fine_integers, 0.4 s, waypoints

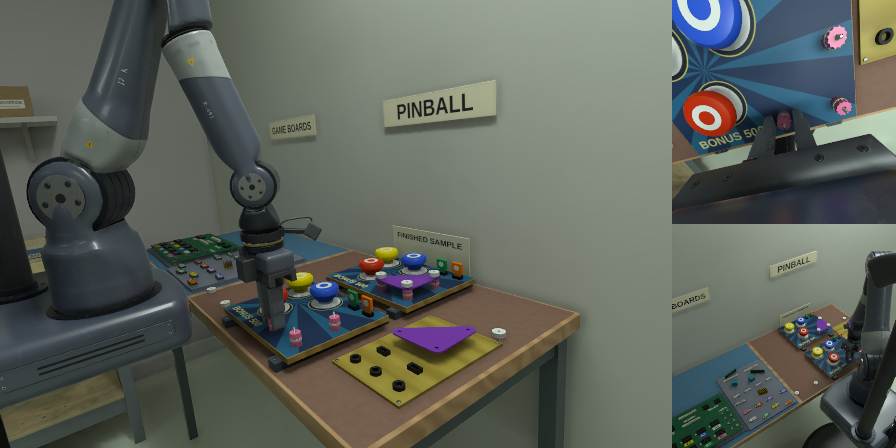R 277 -146 31, 0 0 -100, -1 -100 0, 26. Base. Camera 12 -725 312, 56 80 -21, 80 -59 -9
27692,-14571,3108,31409,-176,20,2561,0,0,0

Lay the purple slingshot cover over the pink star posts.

27696,-14616,4409,31442,-173,-46,2557,3,-28,-1
